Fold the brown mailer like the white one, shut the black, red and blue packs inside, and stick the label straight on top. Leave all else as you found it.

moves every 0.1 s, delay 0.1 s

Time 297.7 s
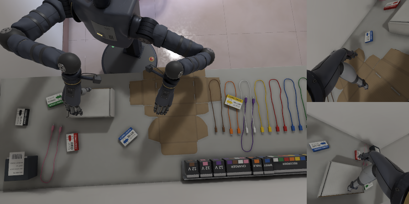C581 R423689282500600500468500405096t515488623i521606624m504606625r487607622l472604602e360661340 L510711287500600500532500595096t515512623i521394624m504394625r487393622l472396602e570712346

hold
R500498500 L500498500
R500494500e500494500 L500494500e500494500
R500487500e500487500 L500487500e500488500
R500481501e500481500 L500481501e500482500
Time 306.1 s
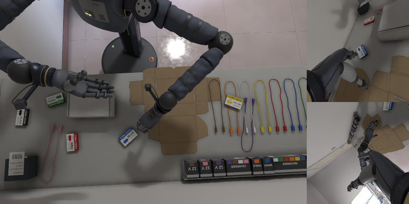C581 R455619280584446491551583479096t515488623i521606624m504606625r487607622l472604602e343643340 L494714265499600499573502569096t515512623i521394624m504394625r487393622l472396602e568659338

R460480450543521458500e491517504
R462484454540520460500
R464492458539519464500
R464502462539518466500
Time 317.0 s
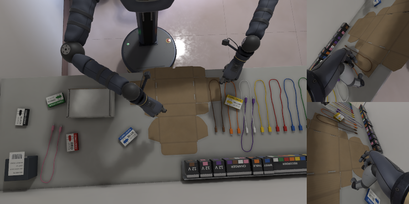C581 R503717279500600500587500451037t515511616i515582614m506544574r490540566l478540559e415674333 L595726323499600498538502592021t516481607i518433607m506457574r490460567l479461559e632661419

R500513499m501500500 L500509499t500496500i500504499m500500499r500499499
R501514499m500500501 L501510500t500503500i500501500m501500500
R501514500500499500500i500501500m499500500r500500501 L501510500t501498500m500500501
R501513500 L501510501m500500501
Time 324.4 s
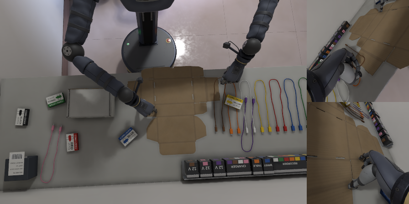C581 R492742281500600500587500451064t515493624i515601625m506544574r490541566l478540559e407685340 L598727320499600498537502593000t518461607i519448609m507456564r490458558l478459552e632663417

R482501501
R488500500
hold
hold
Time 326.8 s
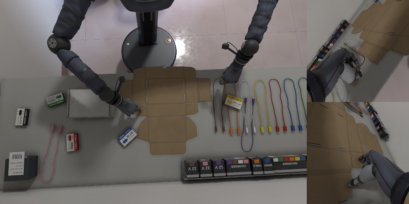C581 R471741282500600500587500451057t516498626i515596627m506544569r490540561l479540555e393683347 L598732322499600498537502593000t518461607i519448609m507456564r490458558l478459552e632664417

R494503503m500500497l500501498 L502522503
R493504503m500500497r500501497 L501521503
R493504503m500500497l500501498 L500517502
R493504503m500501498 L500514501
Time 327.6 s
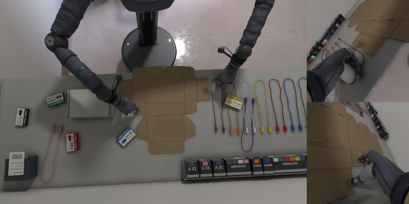C581 R468741283500600500587500452053t516502627i515595627m506545564r490542557l478541552e391682348 L599746323499600498537502593000t518461607i519448609m507456564r490458558l478459552e631668416

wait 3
L499500499
L499499498
hold
hold
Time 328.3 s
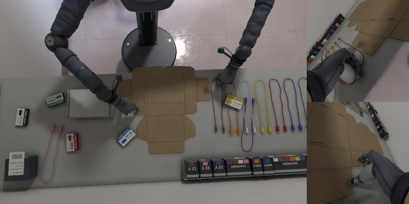C581 R468741283500600500587500452053t516502627i515595627m506545564r490542557l478541552e391682348 L599746323499600498537502593000t518461607i519448609m507456564r490458558l478459552e631668416

L499500500
hold
R498503501t499500500i500497501 L500500500t500493496i501507496
R498496501t499502500i500495501m500500499 L503500500t502486492i503513491m500500501r500500501
R499490500t499506500i500491501 L505500500t502483489i503516488l500500501
R502488496499500499500t500520501i500478501m500500501 Lt502488492i503510492m500500502r500500502
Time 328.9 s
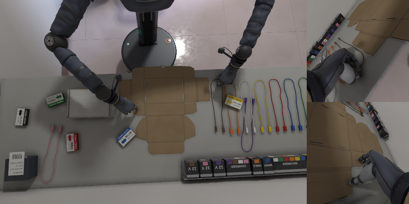C581 R468739283500600500587500452045t515506627i516587628m506545564r490542557l478541552e390682348 L600746323499600498537502593000t518461607i519449608m507456565r490458558l478459553e631668416

R505492494499500498500t502535497i502465497m500500501 L501497499t500499497i500499497m500501505r500500503l501502503
R507498493499500497500t500488497i500513497m500499510r500498509l501498508 L495484494500502500500t500506500i499491499r500500504l501503504
R505500495499500498500t499483496i499518495m500499510 L494482493t500508501i499489500m500502505r500502506l501502505
R501501498t499481493i498518490 Lt500508501m500501504r500502504l500500504
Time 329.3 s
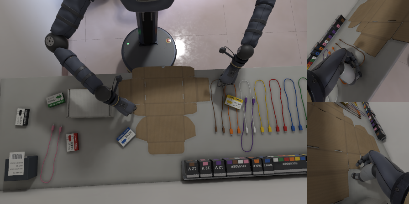C581 R470738281503600499587497451039t515510626i516585627m506543572r490540564l479539558e391682347 L599741321499600498539502592001t518465606i518441607m507457570r490459563l479462557e631667416

Rt500501487i500496485 Lt500503500i499496501m500500502r500501503
Rt501509483i501491484 Lm500499503
Rt501516493i501490498m500500499r500500499l500500499 L500500500i500501500r500500501
R500500500t499500498i499500498m499500500r500500501
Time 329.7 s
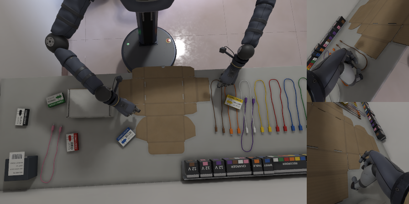C581 R470738281503600499587497452030t516516611i516577611m506544574r490540566l479539560e391682347 L599741321499600498539502592006t518468606i518437608m507457574r490460566l479461559e631667415

Rt499501499i500499499m500500499r500501500 L499497499
R501501499t500508495i502490493m500500498r500500498l500501498 L497490497500502500500
R503501497499501499500t502521492i504480491m501500497r500500497l501500497 L491485490499504501500
R504502495499501498500t501498497i500503498m500500501r500500501l500500501 L479490476499509501500
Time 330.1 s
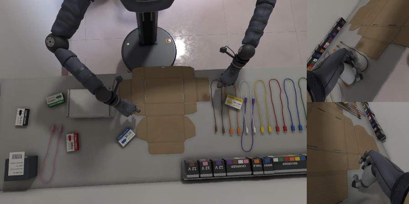C581 R471738280504600498587496451009t516529606i518564605m506544572r490540564l479539557e392682347 L596736318498600497543503590005t518468606i518438608m507457574r490460566l479461559e631667414

R505503493499500497500r500500502l500500502 L470498463498514501500
R506504491498500497500l500500502 L465502458498516502500
R506504491498501497500 L465502458498516502500
R506503493 L465501458497516502500
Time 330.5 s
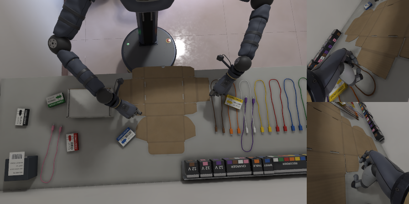C581 R473740277508600496586491450029t516517607i516577607m506544574r490540566l479539559e394684347 L581737300495600496562507578005t518468606i518438608m507457574r490460566l479461559e625679397

R505503494499501498500 L465501459497516502500
R505504494498500498500 L465502459497515502500
R504505495499500498500 L466505460498515501500
R502506497 L470512464498513501500
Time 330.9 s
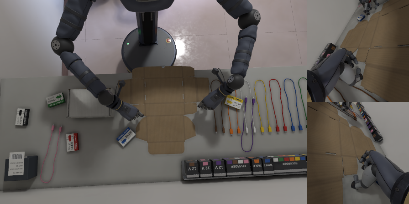C581 R475741274510599494586488450029t516516607i516578607m506544574r490540566l479539559e397686346 L568738285491599494577510563005t518468606i518438608m507457574r490460566l479461559e611687377

R500506499 L476515472498510501500
R500503500499500500500 L488511485498506500500
L497503496499502500500
L501500501
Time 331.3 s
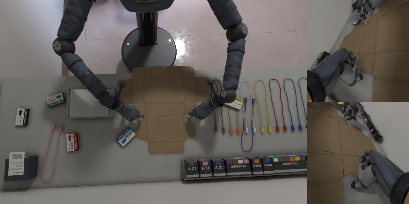C581 R475743274510599494586488450029t516516607i516578607m506544574r490540566l479539559e397687346 L562742277490599493583512555005t518468606i518438608m507457574r490460566l479461559e602690368

hold
hold
hold
hold
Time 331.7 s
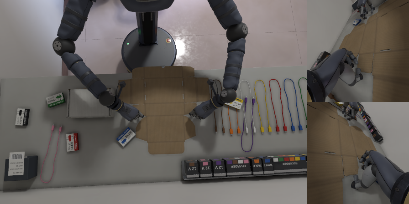C581 R475743274510599494586488450029t516516607i516578607m506544574r490540566l479539559e397687346 L562743277490599493582512555005t518468606i518438608m507457574r490460566l479461559e602690368

L501500500
hold
L500500500
hold
Lt500502500i500498500
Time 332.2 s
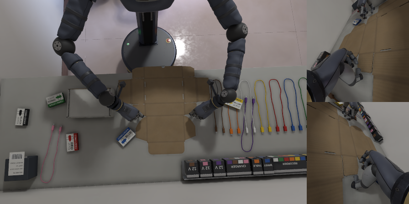C581 R475743274510599494586488450029t516516607i516578607m506544574r490540566l479539559e397687346 L562743277490599493582512555006t518468606i518438608m507457574r490460566l479461559e602690368

L500501501t499510500i499490500
R500501500 Lt498515501i498484500
R500502500 L500502500t497513501
R500502501 L500502500i499493499e501497500
R500502501 L499502501t499503500
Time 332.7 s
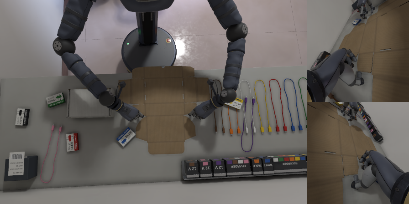C581 R475743274510599494586488450029t516516607i516578607m506544574r490540566l479539559e397687346 L562744277490599493582512555028t515483607i516423608m507457574r490460566l479461559e602690368

R499502501 L500501500
R500502500 L499502500t501501499
R500502500
R500503500 L500502501t501500500
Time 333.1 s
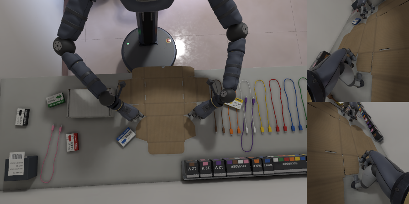C581 R475744274510599494586488450029t516516607i516578607m506544574r490540566l479539559e397687346 L562744277490599493582512555029t516484607i516422607m507457574r490460566l479461559e602690368

R499503501 L500503501
R500504501 L500504500
R500504500 L500504500
R500505500 L500505500
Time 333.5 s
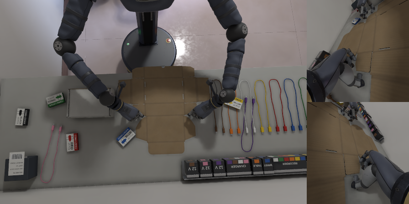C581 R475745274510599494586488450029t516516607i516578607m506544574r490540566l479539559e398688346 L562745277490599493582512555029t516484607i516422607m507457574r490460566l479461559e602690368

R500506500 L500507500
R500500499 L500500500
R500500499
Rt500499500
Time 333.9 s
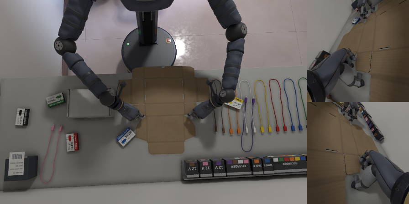C581 R475745274510599494586488450029t516516607i516578607m506544574r490540566l479539559e398688346 L562745277490599493582512555029t516484607i516422607m507457574r490460566l479461559e602690368

hold
hold
hold
R506501500 L494502500
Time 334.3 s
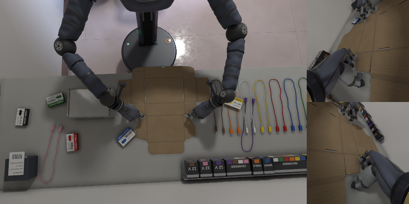C581 R475745274510599494586488450030t516516607i516578607m506544574r490540566l479539559e398688346 L562745277490599493582512555029t516484607i516422607m507457574r490460566l479461559e602690368

R511501501501500501500 L489502500501500499500
R510498500504500506500 L489499500504500494500
R507493499506500510500 L492494499507500490500
R506486499502502504500 L494487498503498496500t502499499
